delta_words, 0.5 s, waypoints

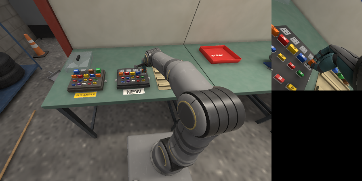R 54 431 516, -1 99 10, -9 -10 99, 4, tips 12 30 104, 19 47 105, 4 46 105. Base. Camera 505, 0 78 62, 100 0 0

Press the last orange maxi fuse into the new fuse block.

R down 12 ccw 4 tipright 1 close 4t500518493i499491496m501492496 B501500500
